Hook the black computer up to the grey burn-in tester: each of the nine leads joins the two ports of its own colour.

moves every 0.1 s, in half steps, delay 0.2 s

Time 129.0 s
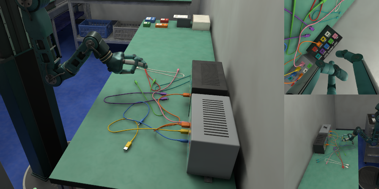C534 R499619483596526510524404516032t500529606i519511652m481511652e398630487

R501500498
hold
hold
B500500509
B500500525
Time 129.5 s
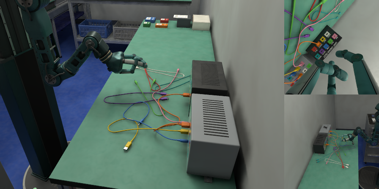C534 R499619483596526510524404517032t500529606i519511652m481511652e398630487

B500500543
R501500503 B500500555
B500500560
B500500557
B500500547
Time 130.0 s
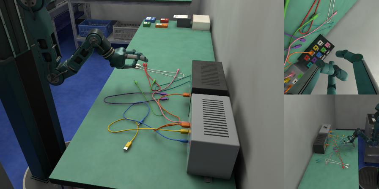C534 R499619503593526525521404520032t500529606i519511652m481511652e399630491

B500500531
B500500513
R499500497
hold
hold
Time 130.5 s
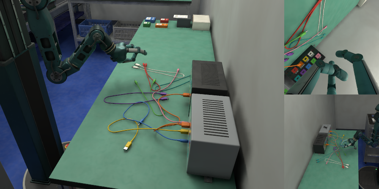C534 R498619516590526534519404523032t500529606i519511652m481511652e399630493

hold
hold
R519494503
R539488506499500502500
R560484510500502504500
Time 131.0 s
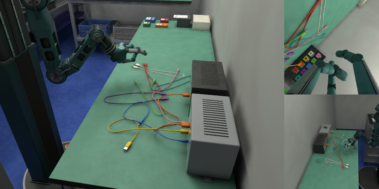C534 R499619516590526534519404522032t500529606i519511652m481511652e401630494

R580484512499504509500
R596484516500504512500
R607486518500506514500
R610488517500506519500
R610490517499506521500
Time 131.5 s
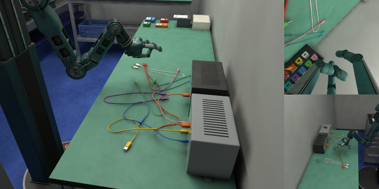C534 R522615519589534531528406522032t500529606i519511652m481511652e428624498

R610492517500506523500
R609494519500506523500
R601494516500506523500
R592496515498504522500
R582496512499504521500
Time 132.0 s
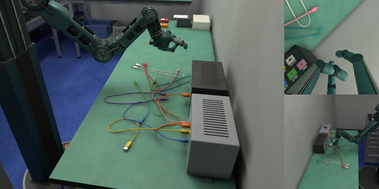C534 R550614523582550526546414520032t500529606i519511652m481511652e453608502

R574498511499504516500
R563498509500502512500
R547500508
R532500506499500502500
R515502502
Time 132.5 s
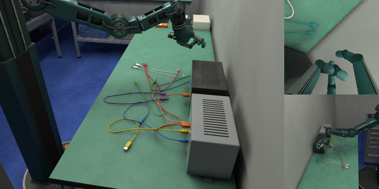C534 R570613527574563524560422520032t500529606i519511652m481511652e473580506

hold
hold
hold
R500502500
R500510500e500508500
R500522500e500522500
